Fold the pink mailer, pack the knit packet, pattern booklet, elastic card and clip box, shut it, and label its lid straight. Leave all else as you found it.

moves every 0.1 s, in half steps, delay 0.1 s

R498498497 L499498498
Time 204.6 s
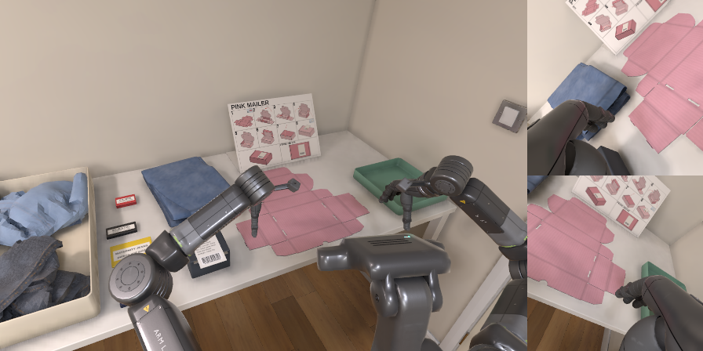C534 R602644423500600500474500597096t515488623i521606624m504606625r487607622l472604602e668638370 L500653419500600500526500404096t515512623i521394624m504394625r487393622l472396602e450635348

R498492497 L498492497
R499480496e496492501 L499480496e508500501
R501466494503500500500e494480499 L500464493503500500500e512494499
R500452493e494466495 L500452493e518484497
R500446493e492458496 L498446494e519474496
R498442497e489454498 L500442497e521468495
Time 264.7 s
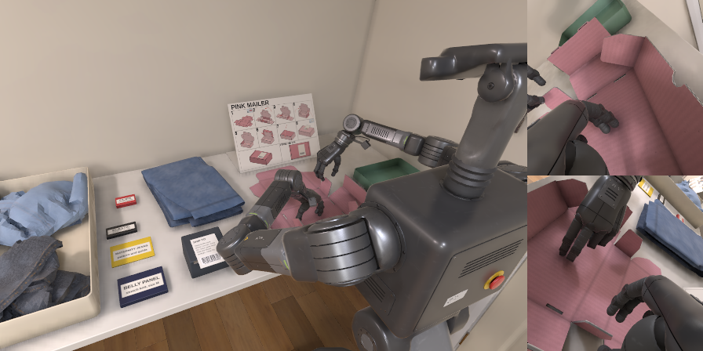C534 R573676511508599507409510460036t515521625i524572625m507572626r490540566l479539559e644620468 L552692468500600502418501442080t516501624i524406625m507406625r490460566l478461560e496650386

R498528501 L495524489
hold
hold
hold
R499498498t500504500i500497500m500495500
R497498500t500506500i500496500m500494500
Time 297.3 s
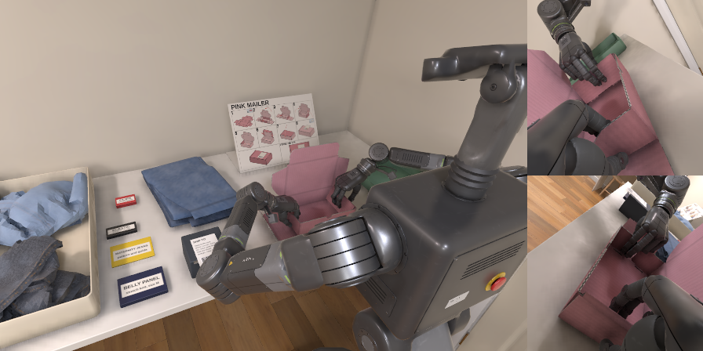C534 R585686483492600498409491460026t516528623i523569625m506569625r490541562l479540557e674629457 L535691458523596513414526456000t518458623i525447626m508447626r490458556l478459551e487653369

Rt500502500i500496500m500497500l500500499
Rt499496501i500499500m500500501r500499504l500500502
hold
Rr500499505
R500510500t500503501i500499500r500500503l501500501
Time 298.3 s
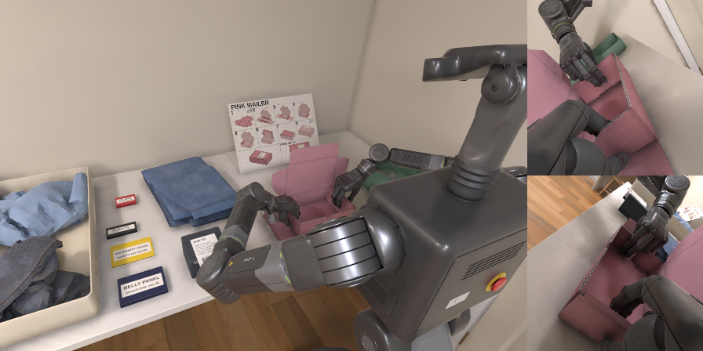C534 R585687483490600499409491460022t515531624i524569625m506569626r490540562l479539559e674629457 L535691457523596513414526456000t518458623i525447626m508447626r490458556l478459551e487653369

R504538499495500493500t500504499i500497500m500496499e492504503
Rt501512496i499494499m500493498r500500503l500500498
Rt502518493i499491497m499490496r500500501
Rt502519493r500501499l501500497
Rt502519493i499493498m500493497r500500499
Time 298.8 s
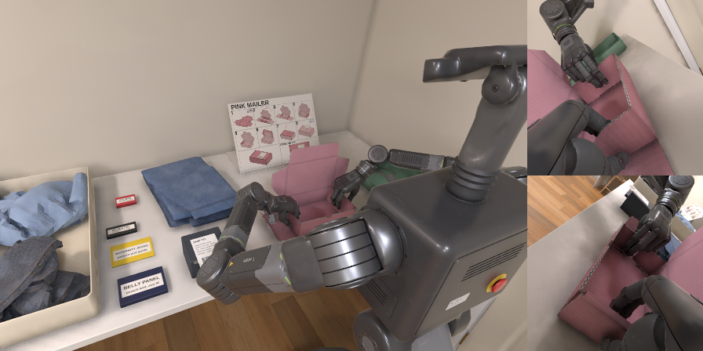C534 R584688483491600501409492459017t515532624i523565625m506564625r490542558l478539558e674629458 L535691457523596513414527456000t518458623i525447626m508447626r490458556l478459551e487653369

R507532500492502496500l501501498
Rm500496499r500499499l500500498
Rl500500498
Rl500500498
Rt502522493i500496499m500496499l500501498
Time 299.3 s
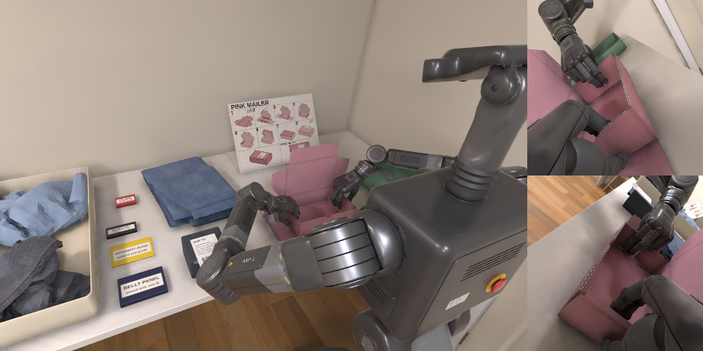C534 R584688482493600501409494459014t515532624i523561624m506560623r490544556l479540554e673628458 L535691457523596513414527456000t518458623i525447626m508447626r490458556l478459551e487653369

R510526500t504534486i499490497m499490496
R510520500t505541479i498486494m499487493l500501498
R508514501t505541478m499487493
R507510500491504504500t506542478i498487495m500488494
R507508500l500501499
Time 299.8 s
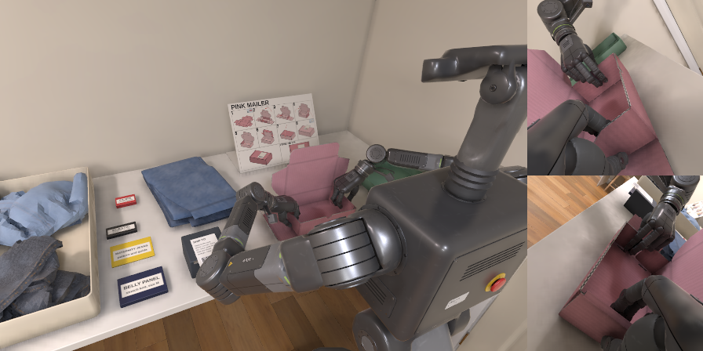C534 R584688482495600501409495458009t515533624i522557623m505557622r490545557l478541552e673628458 L535692457523596513414527456000t518458623i525447626m508447626r490458556l479459551e487653369

hold
hold
hold
R508516501492504506500
R510522503490504510500r500499499
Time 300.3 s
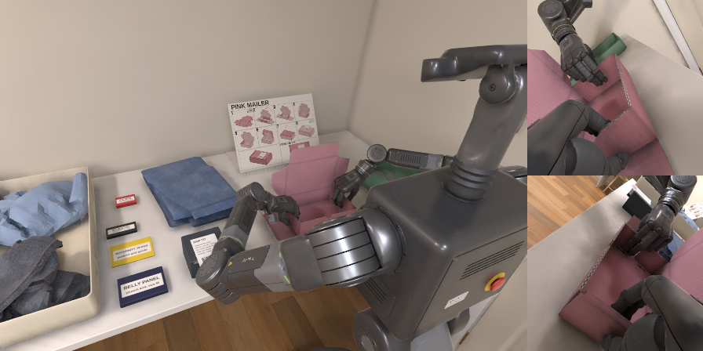C534 R585688482493600500409494458007t515534624i522556623m506556622r490545557l478542551e673628458 L535692457523596513414527456000t518458623i525447626m508447626r490458556l479459551e487653369

R510530503
R511534502
R508538501493504497500
R508538501494504495500
hold
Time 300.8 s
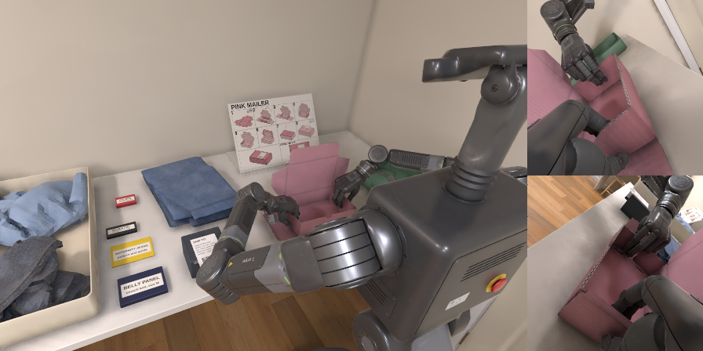C534 R584688483491600501410492458007t515534624i522556623m506556622r490545557l478542551e674629457 L534692457523596513415527455000t518458623i525447626m508447626r490458556l478459551e487653369

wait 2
R511538502t502523491i499494497m499494497
R514538502t500501500i500499500m500499500r500500501
Rt500499500i500501500m500501500r500500501
Rt500499500i500502500m500502500r500500501
Rt500499499i500503500m500503500
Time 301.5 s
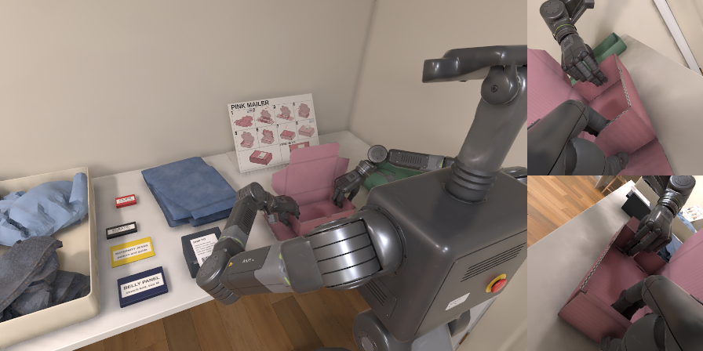C534 R584688483491600501409492458010t515531625i522557623m506556623r490545557l478542551e674629458 L534692457523596513415527455000t518458623i525447626m508447626r490458556l478459551e487653369

Rt500499499i500503500m500503500r500500501
Rt500499499m500502500
Ri500499500m501500500
Ri500498500m500499500
hold
hold
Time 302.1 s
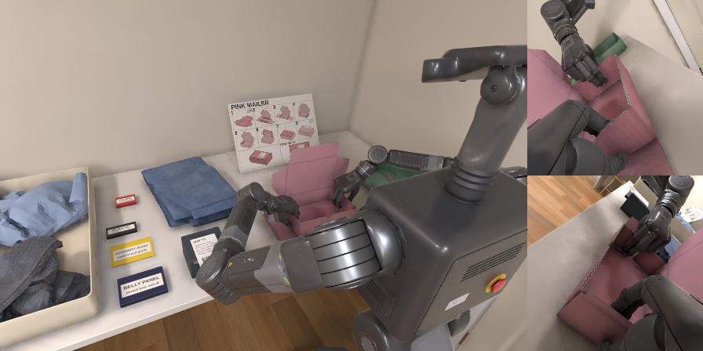C534 R584688483490600501409491459015t515529624i522558623m506559622r490545556l478542551e674629457 L534692457523596513415527455000t518458623i525447626m508447626r490458556l478459551e487653369

R514518502491502494500t500493500i501509501m500509501r500500504l501498504
R510500500493502493500t500492500i501512502m500512502r500498506l500499503
R507480500494502492500i501512502m500511503r500496510l501498506 L500526497
R502468499m500506502r500497508
R500470500498502497500r500499506l500500503
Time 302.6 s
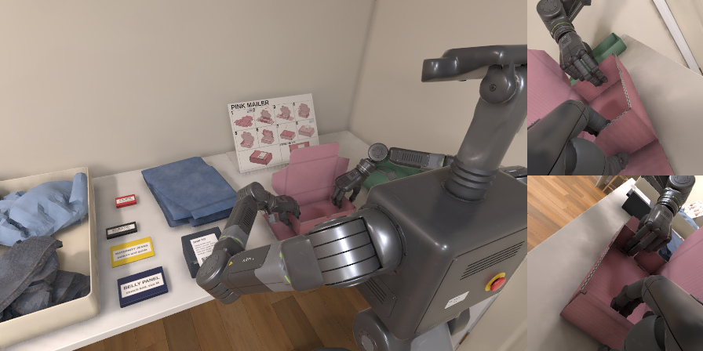C534 R586686482494600499409495459034t515521624i523570625m506570625r490542564l478540556e674628458 L535692458523596513414526456000t518458623i525447626m508446626r490458556l479459551e487653369

Rt500500501i500501500m500501500r500499502l500500502
R498496501r500499500l500500502
R497500502
hold
hold
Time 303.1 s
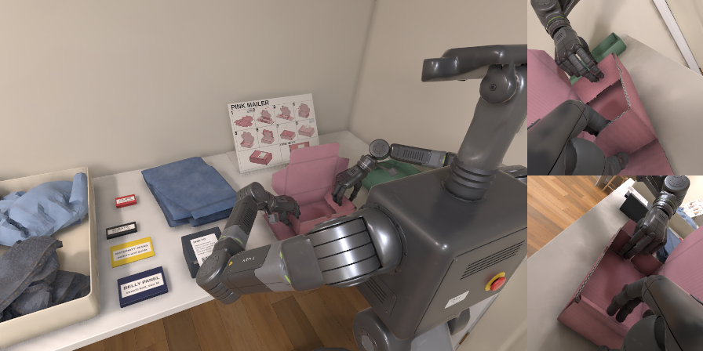C534 R586683482495600499409495460036t515521625i524572625m506572625r490540567l478539559e674626458 L535692458523596513414526456000t518458623i525447626m508446626r490458556l479459551e487653369

R500510503498500504500t500504500i500497500m500497500
R500520503497500507500t500506500i500495500m500495500
R500526503t500506500i500499500m500499500
R498522501t500505500i500501500m500501500
R498518501t500505500i500502500
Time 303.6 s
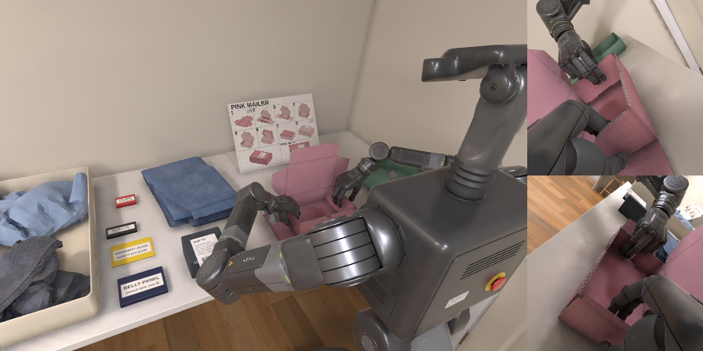C534 R585686482492600497409492460028t515527625i524570626m506570626r490540566l478539559e675628458 L535692458523596513414526456000t518458623i525447626m508446626r490458556l479459551e487653368

R501518502t500505500
R501516502497500500500t500505500
Rt500505500
Rt500501500i500499500m500499500
Rt501516494i499491498m500491497r500500501l501500499
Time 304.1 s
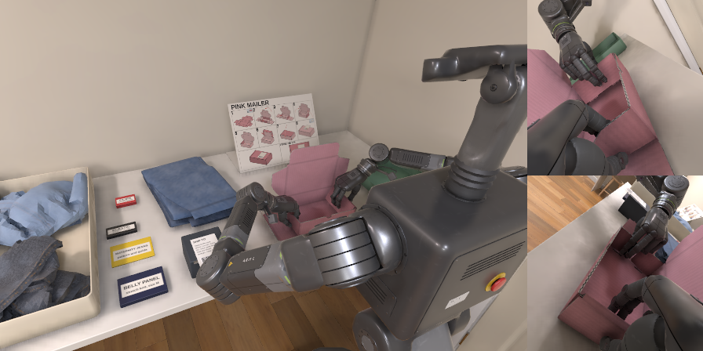C534 R585686482491600498409491460025t515532625i524572626m506572626r490541564l478539559e674629457 L535692457523596513414526456000t518458623i525447626m508447626r490458556l479459551e487653369

Rt503531486i498483496m499484494r500500498l501500498
Rt505540478i498478493m499479491r500501498
Rt505539478i498485495m499486494r500501498l501500497
Rt505539478i499491497m500492498r500501498
Rm500495499r500501498l501500498
